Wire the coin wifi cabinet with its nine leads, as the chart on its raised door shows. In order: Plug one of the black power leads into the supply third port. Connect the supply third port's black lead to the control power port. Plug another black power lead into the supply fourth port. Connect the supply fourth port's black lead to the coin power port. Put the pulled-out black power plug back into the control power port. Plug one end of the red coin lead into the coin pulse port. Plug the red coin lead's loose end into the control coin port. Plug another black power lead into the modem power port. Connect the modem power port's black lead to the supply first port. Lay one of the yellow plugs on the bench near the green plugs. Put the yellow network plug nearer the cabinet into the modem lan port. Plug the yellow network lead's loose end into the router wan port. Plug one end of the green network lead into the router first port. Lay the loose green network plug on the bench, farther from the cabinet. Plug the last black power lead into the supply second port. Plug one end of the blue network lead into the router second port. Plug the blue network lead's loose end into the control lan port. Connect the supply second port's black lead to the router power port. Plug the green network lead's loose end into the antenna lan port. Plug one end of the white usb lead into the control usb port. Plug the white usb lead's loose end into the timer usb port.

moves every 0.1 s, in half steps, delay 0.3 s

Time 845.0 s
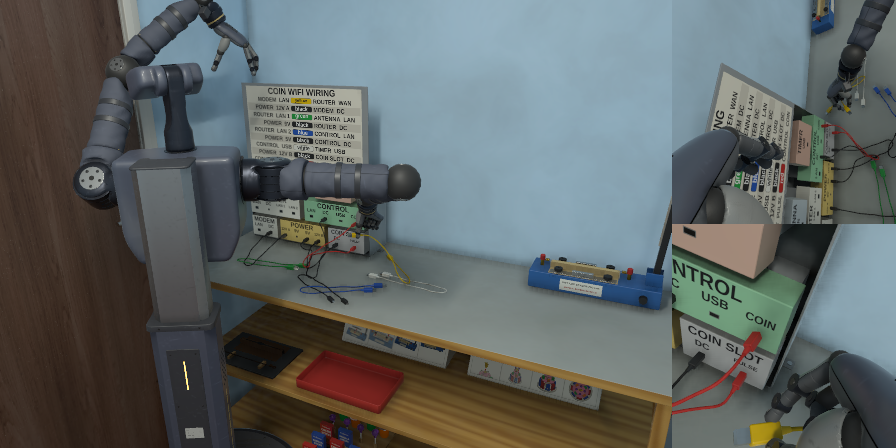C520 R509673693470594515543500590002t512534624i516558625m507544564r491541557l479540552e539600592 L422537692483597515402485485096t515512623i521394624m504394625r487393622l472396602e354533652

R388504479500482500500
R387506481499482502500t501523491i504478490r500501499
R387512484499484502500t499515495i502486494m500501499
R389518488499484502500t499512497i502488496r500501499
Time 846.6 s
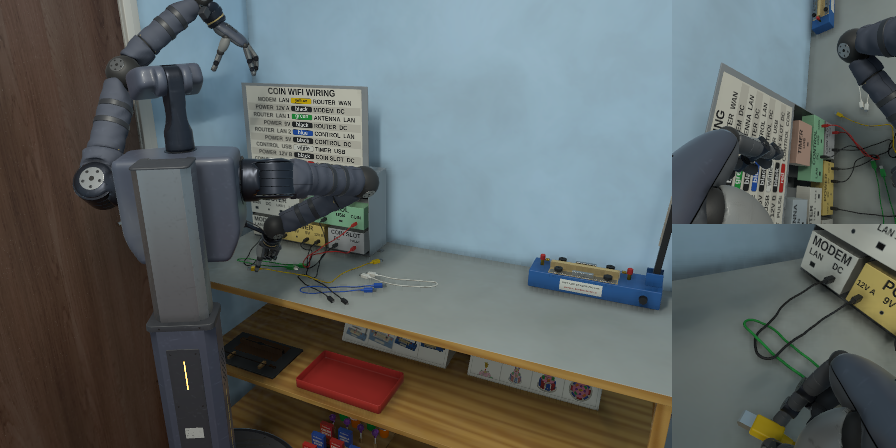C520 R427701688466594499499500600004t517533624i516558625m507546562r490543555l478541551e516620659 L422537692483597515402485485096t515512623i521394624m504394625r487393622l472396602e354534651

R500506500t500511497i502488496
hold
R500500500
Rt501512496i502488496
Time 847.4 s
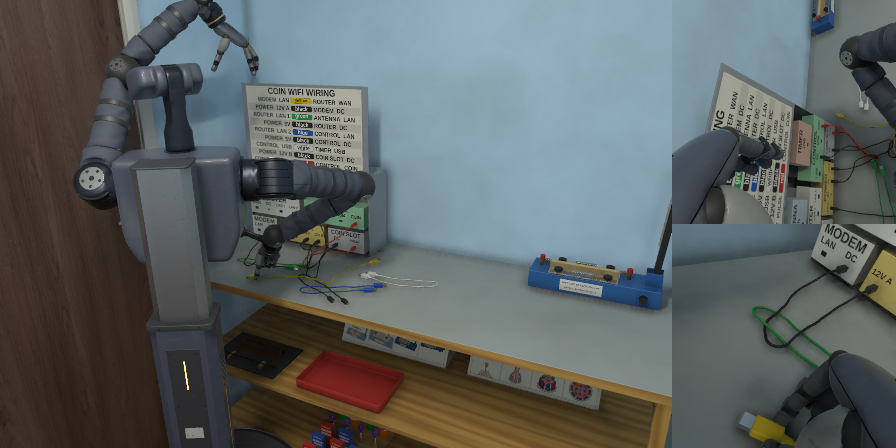C520 R427706688466594499498500600005t516533624i516559625m507546562r490543555l478541551e515622659 L422537692483597515402485485096t515512623i521394624m504394625r487393622l472396602e354534652

Rt500497500i500503500
Rt500496500i499504500
Rt500492500i500509500m500499505r500498504l500499504
Rm500498507r500499504l500499503
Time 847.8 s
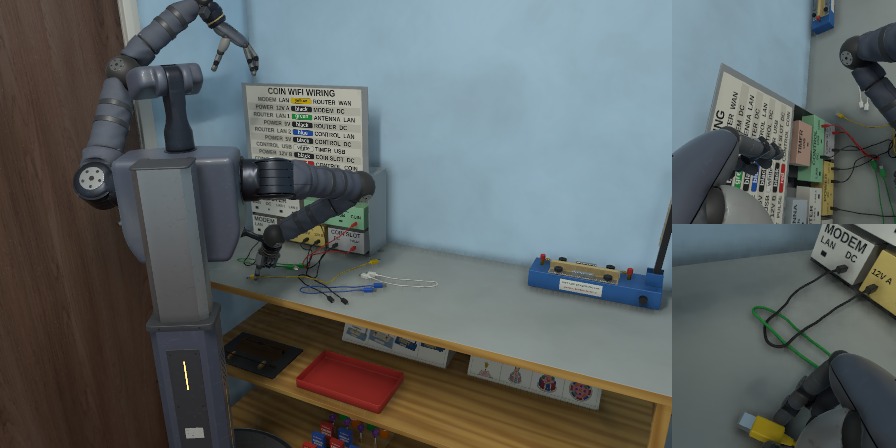C520 R427706688466594499498500600008t516530624i516561625m507546562r490543555l478541551e515622659 L422537692483597515402485485096t515512623i521394624m504394625r487393622l472396602e354534652

Ri500506500m499499508r500498507l501498506
Rt499499500m499499507r500499504l500500503
R500498500l500500503
R500492500m500500502r500500502l500500502
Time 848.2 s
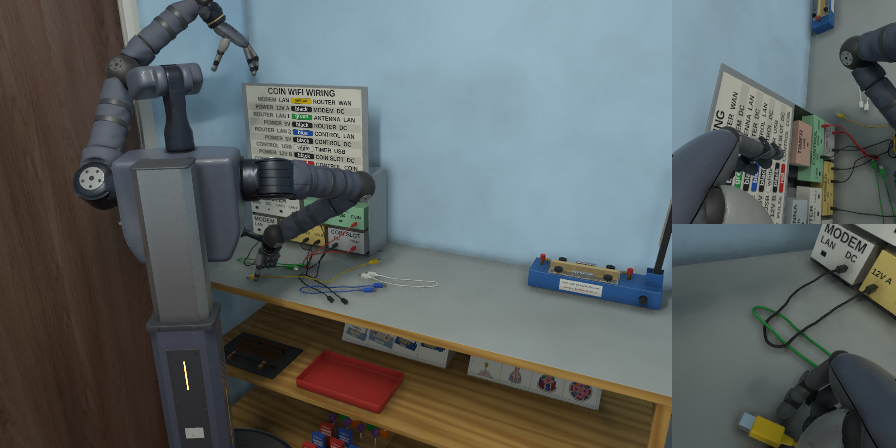C520 R427706688466594499498500600019t516523624i515570625m507544569r490541560l478540554e515622659 L422537692483597515402485485096t515512623i521394624m504394625r487393622l472396602e354534652

R500480500502500501500m500500502r500500502
R500456500507496504500r500500502
R503432500513492506500r500500502l501500501e527468481
R510414498520488504500e538460469
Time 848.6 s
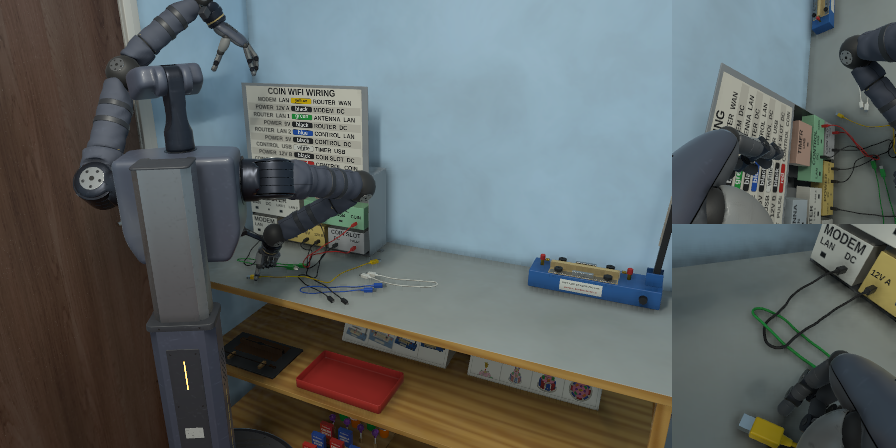C520 R427704688465594499498500600020t515523624i515571625m506543573r490540564l478540558e515621659 L422537692483597515402485485096t515512623i521394624m504394625r487393622l472396602e354534652

R520406499527486502500e547456456
R541416501529486494500l500499501
R563434504530486484500
R581458507528488477500
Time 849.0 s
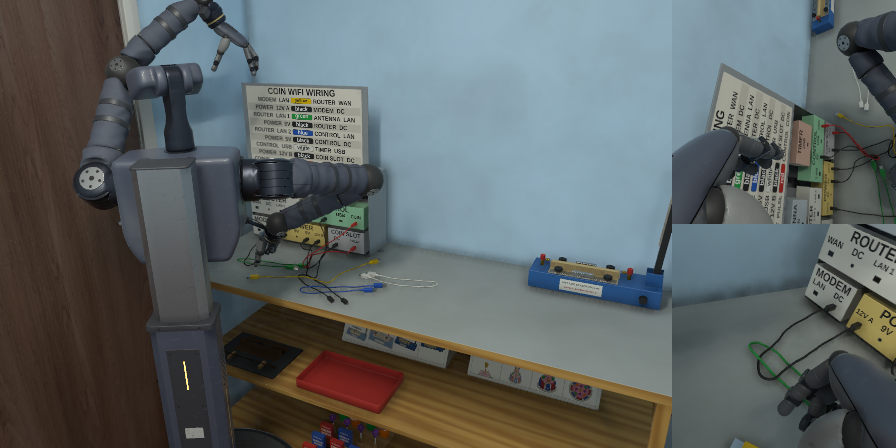C520 R429687688462592510490486598019t515523624i515571625m506543574r490540566l479540559e523614652 L422537692483597515402485485096t515512623i521394624m504394625r487393622l472396602e354534652

R593478509525490474500
R598492509521488470500
R598498509518488468500
R598500509518488468500
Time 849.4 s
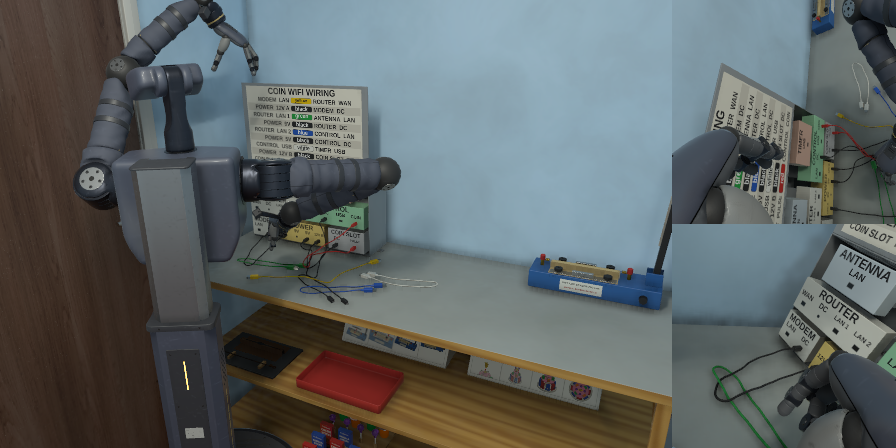C520 R446676690475593526478468592019t515523624i515571625m506543574r490540566l479539560e534606634 L422537692483597515402485485096t515512623i521394624m504394625r487393622l472396602e354534651

R597500510516486466500
R599500512515486465500
R600500510513484466500
R600502510510482467500
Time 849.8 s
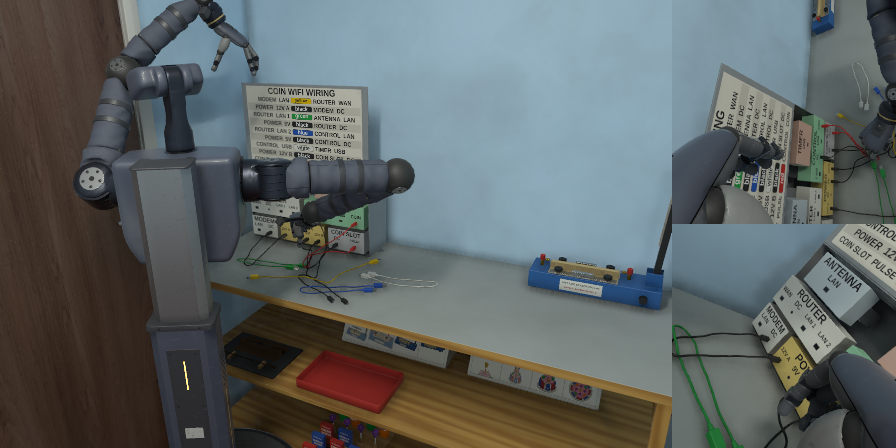C520 R468676692495593537461464585019t515523624i515571625m506543574r490540566l479539560e539603614 L422537692483597515402485485096t515512623i521394624m504394625r487393622l472396602e354534651

R600502510509482465500
R599502512509482465500
R599504512509482468500
R599506514509480468500
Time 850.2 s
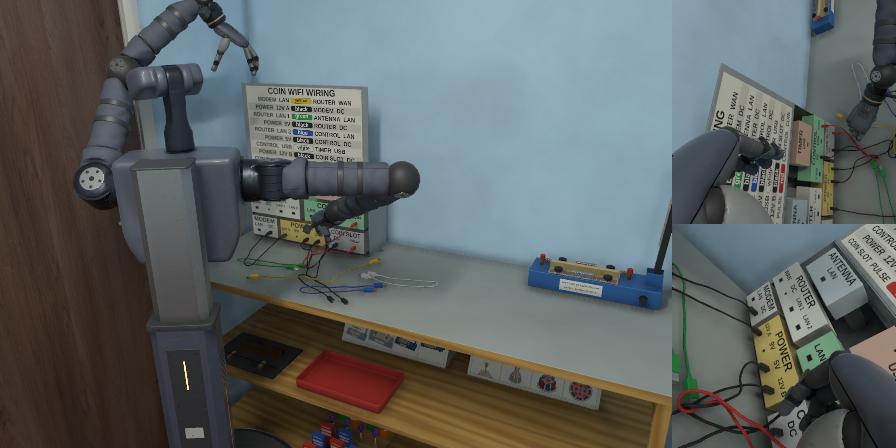C520 R490676695513588545442470576019t515523624i515571625m506543574r490540566l479539560e540601600 L423537692483597515402485485096t515512623i521394624m504394625r487393622l472396602e354534651

R598512522506478468500
R589524535505478467500
R575532542505480470500
R546530532503486479500
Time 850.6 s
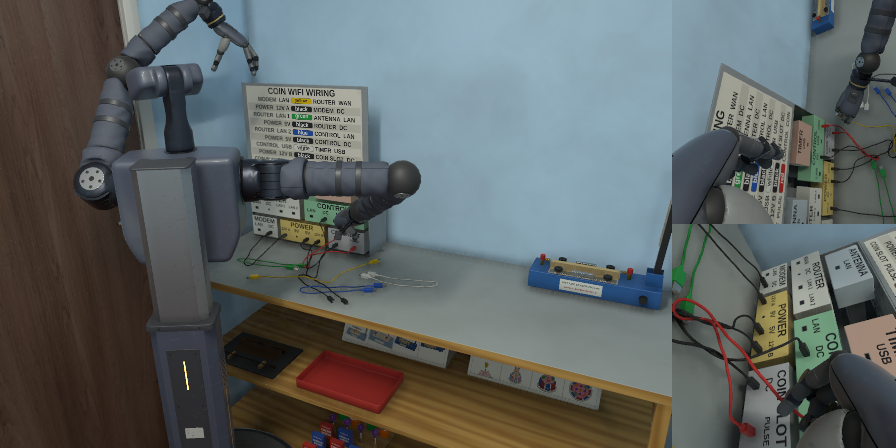C520 R512677699526581553425481564019t515523624i515571625m506543574r490540566l479539560e540599596 L422537692483597515402485485096t515512623i521394624m504394625r487393622l472396602e354534651

R521522516502492489500
R508518507501494493500
R505516507501496493500
R505518507501496493500
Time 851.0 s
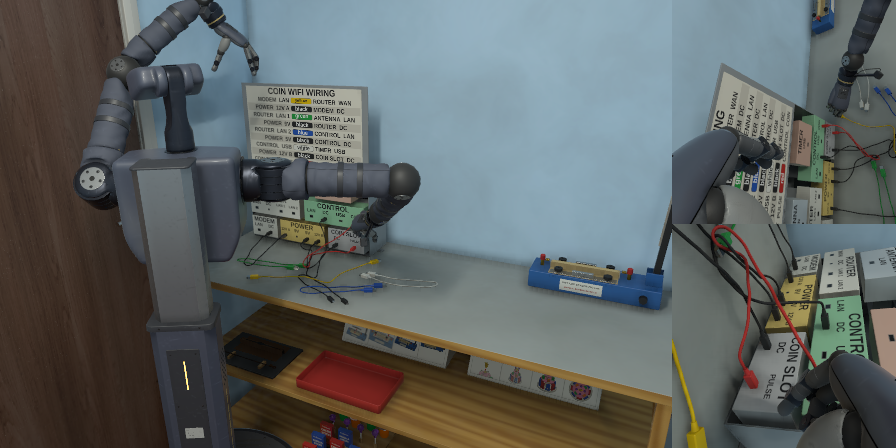C520 R523683705532575558417493555019t515523624i515571625m506543574r490540566l479539560e540603601 L423537692483597515402485485096t515512623i521394624m504394625r487393622l472396602e354534651

R506518508502494494500
R508518509502494494500e500490527 Le500500500
R506518505500496494500e501478535
R503522505501496493500
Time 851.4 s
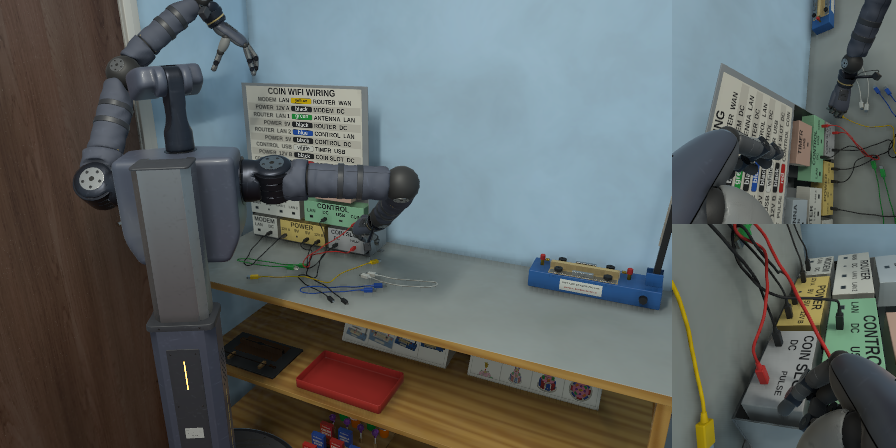C520 R524687707533572561414496551019t515523624i515571625m506543574r490540566l479539560e540606603 L422537692483597515402486485096t515512623i521394624m504394625r487393622l472396602e355534651

R505522504501498493500
hold
hold
hold
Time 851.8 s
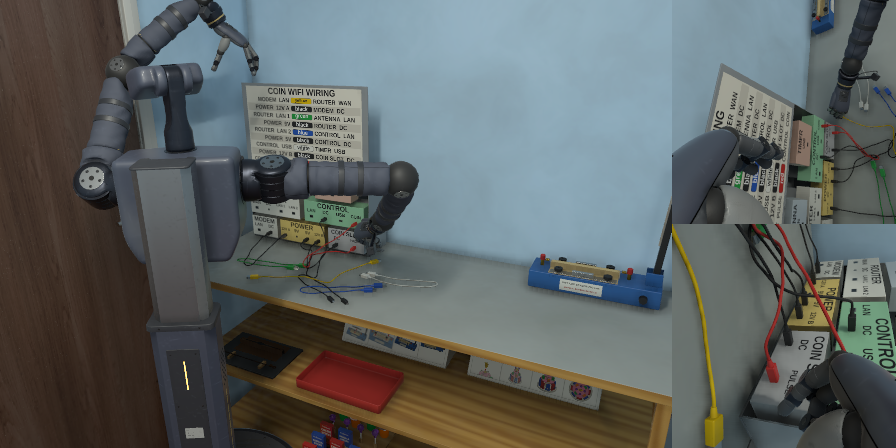C520 R525690708534571562413499549019t515523624i515571625m506543574r490540566l479539560e540603609 L422537692483597515402485485096t515512623i521394624m504394625r487393622l472396602e354534652

hold
hold
R499506502
R499516502
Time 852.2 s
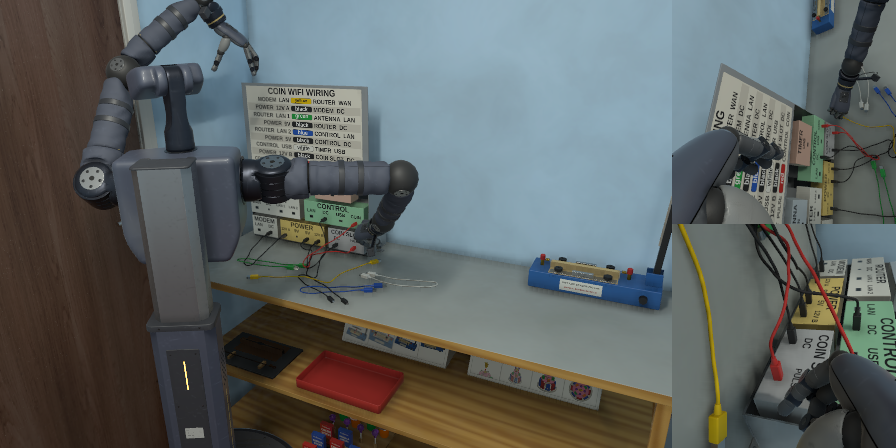C520 R525691708534571562413500549019t515523624i515571625m506543574r490540566l479539560e540602610 L423537692483597515402485485096t515512623i521394624m504394625r487393622l472396602e354534652

R500532503500502500500
R500546503501504498500
R500552506501504498500e489510549
R500548506e490520542
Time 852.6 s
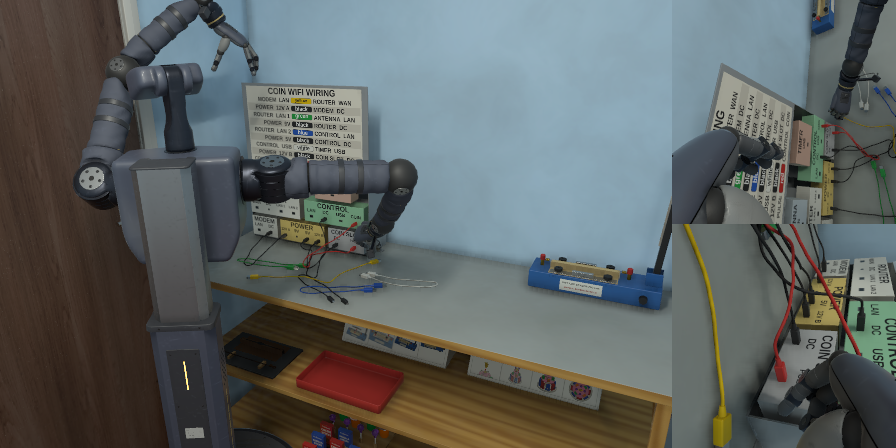C520 R525694708535571562413500549019t515523624i515571625m506543574r490540566l479539560e540602614 L423537692483597515402485485096t515512623i521394624m504394625r487393622l472396602e354534652

R500536503500502500500
R502522501
R502510501
R500506500
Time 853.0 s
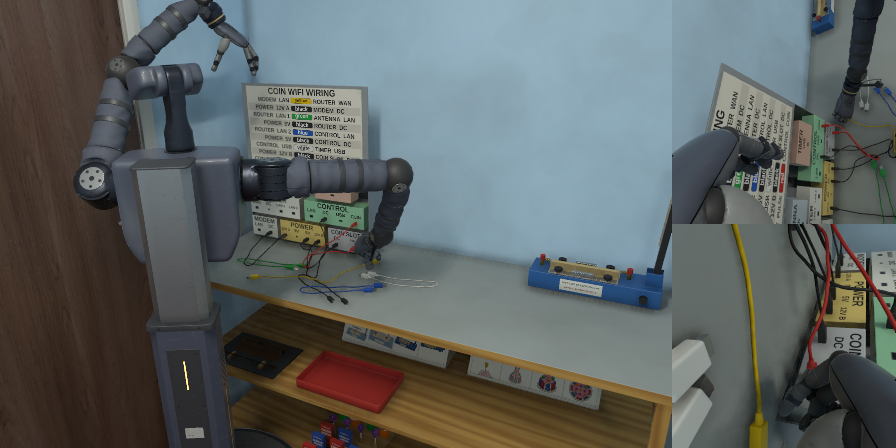C520 R526704709536571561414500551019t515523624i515571625m506543574r490540566l479539560e538605623 L423537692483597515402485485096t515512623i521394624m504394625r487393622l472396602e354533652

hold
hold
hold
R500500500500504500500t500505500i500495500e501506493
